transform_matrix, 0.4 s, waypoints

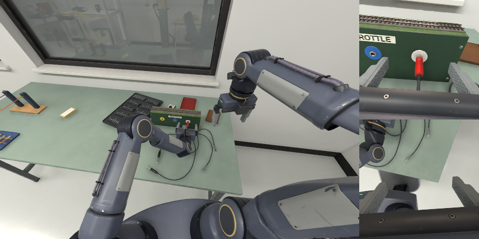R 357 -268 1167, 0 0 -100, 0 -100 0, 110. L 595 -170 884, 91 -31 -26, -33 -95 0, 101. Camera 51 -16 1550, 67 -12 -73, -18 -98 0
right matrix: 1.000 -0.002 0.000 0.357 -0.002 -1.000 0.001 -0.268 0.000 -0.001 -1.000 1.167; gripper: 0.110
left matrix: 0.246 -0.325 0.913 0.595 -0.085 -0.946 -0.314 -0.170 0.965 0.000 -0.260 0.884; gripper: 0.101

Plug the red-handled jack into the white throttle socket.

right matrix: 1.000 -0.002 0.001 0.357 -0.002 -1.000 0.000 -0.268 0.001 0.000 -1.000 1.167
left matrix: 0.246 -0.325 0.913 0.533 -0.084 -0.946 -0.314 -0.149 0.966 0.000 -0.260 0.919; gripper: 0.110
